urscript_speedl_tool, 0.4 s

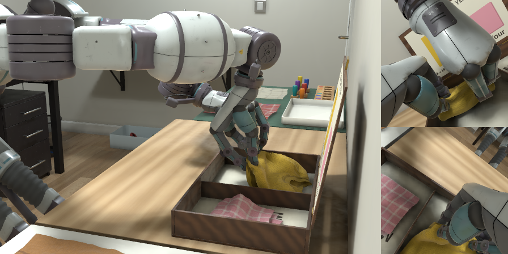R 128 357 1001, 42 90 -13, -86 44 27, 0, tips 23 45 153, 30 66 155, 7 64 154. L 155 356 1092, 42 90 -13, -86 44 26, 0, tips 18 -47 153, 31 -63 155, 6 -66 155. Base. Camera 438, 0 27 96, 100 0 0

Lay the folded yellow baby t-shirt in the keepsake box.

speedl(in_tool([0.001, 0.047, 0.000, -0.09, 0.00, 0.00]), a=5) # right
rq_move(255) # right
set_thumb([0.000, 0.000, 0.000]) # right
set_index([0.000, 0.000, 0.000]) # right
set_middle([0.000, 0.000, 0.000]) # right
speedl(in_tool([0.000, 0.047, 0.000, -0.08, -0.01, 0.00]), a=5) # left
rq_move(255) # left
set_thumb([0.000, 0.000, 0.000]) # left
set_index([0.000, 0.000, 0.000]) # left
set_middle([0.000, 0.000, 0.000]) # left
set_base([0.000, 0.000, 0.000])
